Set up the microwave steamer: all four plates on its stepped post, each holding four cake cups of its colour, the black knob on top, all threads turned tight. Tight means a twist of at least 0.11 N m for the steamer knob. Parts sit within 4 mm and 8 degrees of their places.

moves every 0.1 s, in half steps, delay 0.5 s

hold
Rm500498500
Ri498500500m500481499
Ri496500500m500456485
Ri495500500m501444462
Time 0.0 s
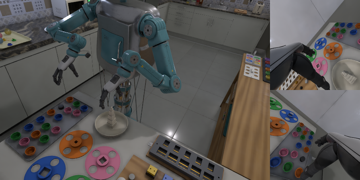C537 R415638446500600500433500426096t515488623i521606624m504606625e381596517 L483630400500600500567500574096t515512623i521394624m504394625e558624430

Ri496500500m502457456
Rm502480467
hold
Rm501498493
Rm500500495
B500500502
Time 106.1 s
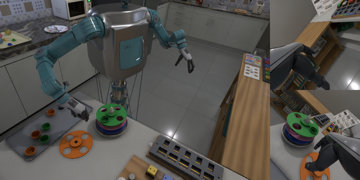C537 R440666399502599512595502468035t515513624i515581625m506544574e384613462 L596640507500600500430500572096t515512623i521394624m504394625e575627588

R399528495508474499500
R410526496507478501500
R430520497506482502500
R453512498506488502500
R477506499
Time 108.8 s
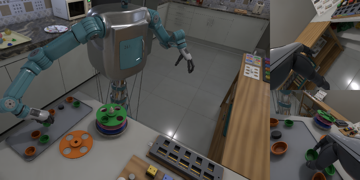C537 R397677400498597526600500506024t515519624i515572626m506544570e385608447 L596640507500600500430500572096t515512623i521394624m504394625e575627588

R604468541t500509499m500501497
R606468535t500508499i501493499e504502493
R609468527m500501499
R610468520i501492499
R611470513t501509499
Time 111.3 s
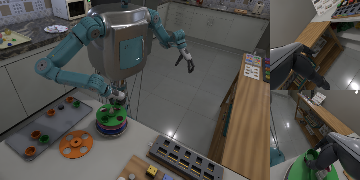C537 R489659425498597525600500507025t515519624i515573626m506545564e399614432 L596640507500600500430500572096t515512623i521394624m504394625e575627588

Rm500500506
Rm500500506
R500488500m500500504
R500468500m500499503
R487464510497498500500
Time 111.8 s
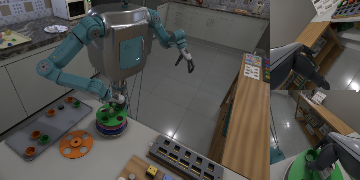C537 R489665424498597526600500507030t515515624i516576626m506545565e399616433 L596640507500600500430500572096t515512623i521394624m504394625e575627588

R460482527493496499500
R435504545491494498500e440468552
R422518555491492498500e434474578
R416526555491492498500e437478596
R414528554492494501500
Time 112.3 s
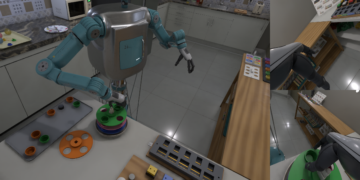C537 R489662424498597525600500507035t515512624i515581626m506544573e399615432 L596640507500600500430500572096t515512623i521394624m504394625e575627588

R411530549492494501500e455480618
R408530543490494500500e473492641
R404530535490492500500e492504651
R403530527492492501500e508508641
R402530518492492501500e524512623
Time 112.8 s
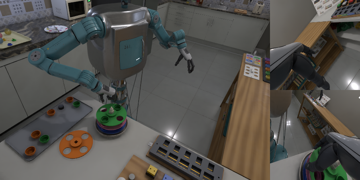C537 R473662435499598518599499512035t515512624i515581626m506543574e385608447 L596640507500600500430500572096t515512623i521394624m504394625e575627588

R400530511490494500500e535516606
R403530508491494498500e541524585
R407528506493494499500e545532565
R424524505494494501500e537528540
R445518504496496499500e519512521
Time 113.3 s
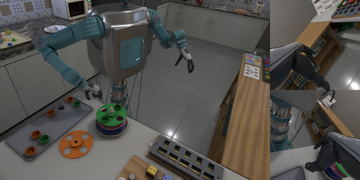C537 R449670445499600509598499517035t515512624i515581626m506543574e379606482 L596640507500600500430500572096t515512623i521394624m504394625e575627588

R467512502497496500500
hold
hold
hold
hold
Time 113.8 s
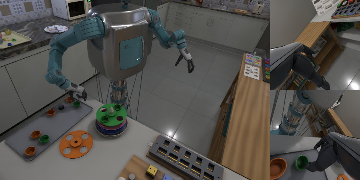C537 R425677447500600501597500522035t515512624i515581626m506543574e389611503 L596640507500600500430500572096t515512623i521394624m504394625e575627588

R500500500
R500508500
R500522500
R500532500t500505500i499495500
R500534500
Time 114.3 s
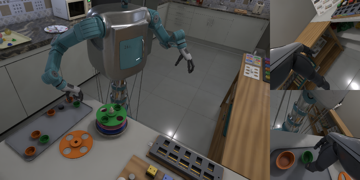C537 R421678447500600500597500524035t515512624i515581626m506543574e389611504 L596640507500600500430500572096t515512623i521394624m504394625e575627588

R502526501500502500500t500505500i500495500
Rt500504500i500495500
Rt500504500
Rt500504500
Ri501495499
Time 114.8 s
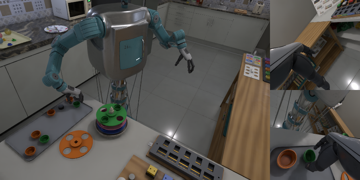C537 R421683447500600500597500524032t515514624i515579626m506543574e390612503 L596640507500600500430500572096t515512623i521394624m504394625e575627588

R498496499t500507499i501490498m500500497
R500478500t501510498i502487497
R500454500500498500500i501489498m500500497
R504428498500496500500t501512498i501488498m500500497
R512414492500494500500m500500497
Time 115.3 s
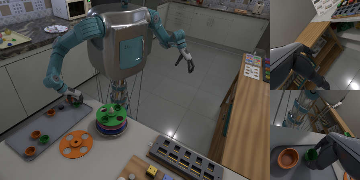C537 R421685447500600500597500523025t515519625i515575626m506543574e391614503 L596640507500600500430500572096t515512623i521394624m504394625e575627588

R539424478500492500500m500500497e489502478
R566444464501492498500t501511498m500500497e496530448
R585462453501492498500e497542425
R591472448500492500500t500510498i501490498m500500497
R593476447500492500500t500509499i501491499m500500497
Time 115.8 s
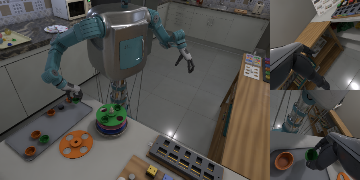C537 R421674447500600500597500525024t515519624i515572625m507543570e388610504 L596640507500600500430500572096t515512623i521394624m504394625e575627588

R593476449500492500500
R593478449501494498500m500501498
R591478448500494497500t500508499i501492498
R587478450498492499500t500506499i501494499m500501500e536522390
R580482457498492499500t500504499i501495499m500500502
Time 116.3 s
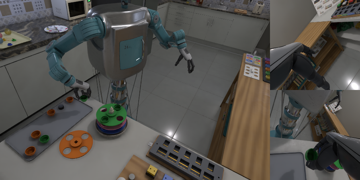C537 R440662436499600500595500532024t515519624i515572625m507543565e386615490 L596640507500600500430500572096t515512623i521394624m504394625e575627588

R555500470m500500503
R531518484500498497500t501508499i501493499
R512518495t501511499i501490498m500500501
Rt501513499i501489498m500500498
Rt501512498
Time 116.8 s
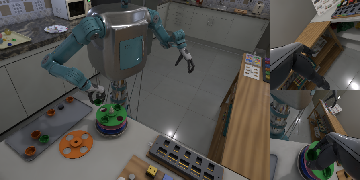C537 R463656423499600500592501539025t515518624i515572626m507544563e391623460 L596640507500600500430500572096t515512623i521394624m504394625e575627588

Rt501510498m500501498
Rt500508498i501491498
R500506500t500504499i500495499
R500518500t500500501i500500501m500499501
R500528500t500500501i500501500
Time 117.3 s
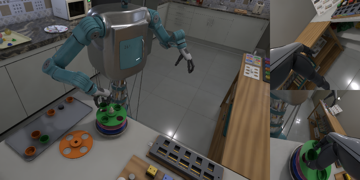C537 R469658420500600500592500540024t515519625i515572626m507544565e396624451 L596640507500600500430500572096t515512623i521394624m504394625e575627588

R500530500t500499500i500502500
R502522501t500498500i500502500
Rt500497500i500503500
Rt500494500i500507500m500500504
Rt500497500m500500506
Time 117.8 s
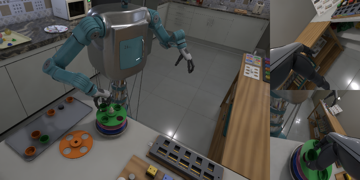C537 R470661420500600500592500540027t515517625i515573626m507545564e396625452 L596640507500600500430500572096t515512623i521394624m504394625e575627588

Ri500504500m500499507
R497496500m500500506
R492482504
R480468509
R449468515497500500500m500500501
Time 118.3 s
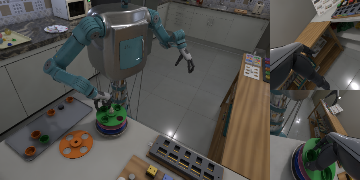C537 R470664420501600500592499540033t515513625i515579626m507544566e396626453 L596640507500600500430500572096t515512623i521394624m504394625e575627588

R419480514496500499500
R406502488493500496500e469482560
R407520455491500495500e484490536
R411530435493500496500
R411532429493498499500
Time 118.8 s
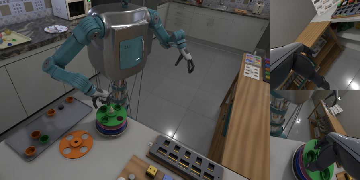C537 R467660421501600500592500540035t515513625i515581626m507544573e395624454 L596640507500600500430500572096t515512623i521394624m504394625e575627588

R411532429493500499500
R411530432491500498500
R411530432491500498500
R412532431493500499500
R412532431493500499500
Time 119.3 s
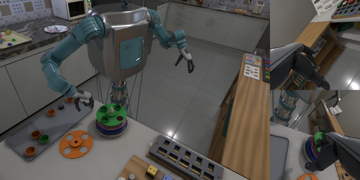C537 R443663413504600493592499540035t515513625i515581626m507543574e388620465 L596640507500600500430500572096t515512623i521394624m504394625e575627588

R412530431493500499500
R415530433493500499500
R420528437492500501500
R438522449493500499500
R457516465494500501500
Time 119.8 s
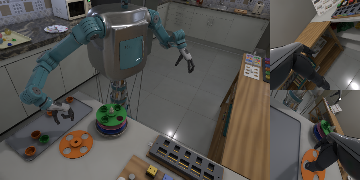C537 R420671395507599487592499540035t515513625i515581626m507543574e387617458 L596640507500600500430500572096t515512623i521394624m504394625e575627588

R477508481
hold
hold
hold
R498516499
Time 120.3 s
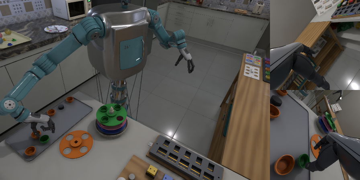C537 R401677380510598482591499541035t515513625i515581626m507543574e391613442 L596640507500600500430500572096t515512623i521394624m504394625e575627588

R500532500t500502500i500497500
R500538500t500505500i500495500
R500532500
R500518500t500505500i500494500
Rt500505500
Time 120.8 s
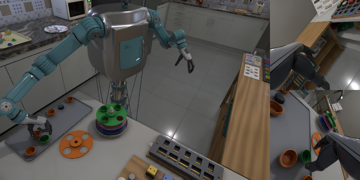C537 R399678378508598481591500541035t515513625i515581626m507543574e392612439 L596640507500600500430500572096t515512623i521394624m504394625e575627588

R500502500t500501499
Rt500505499i501493499m500500499
Rt501509498i502489498m500500497
R500486500t501511498i502488497
R500462500i501489498m500500497
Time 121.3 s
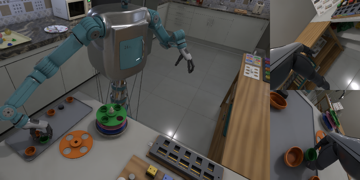C537 R399685378508598481591500541027t515518625i515575626m507543574e395614436 L596640507500600500430500572096t515512623i521394624m504394625e575627588

R514442501t501512498i501489498m500500497
R539432503m500500497
R569438507m500500497
R595454508
R609468509m500500497e502514517
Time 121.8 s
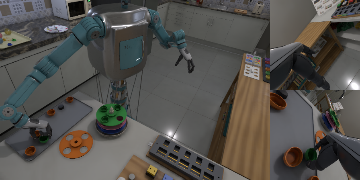C537 R399683378508598481591500541024t515519624i516572625m507544571e395614436 L596640507500600500430500572096t515512623i521394624m504394625e575627588

R615472508
R615474508
R616474510m500501498
R614472516
R612472522
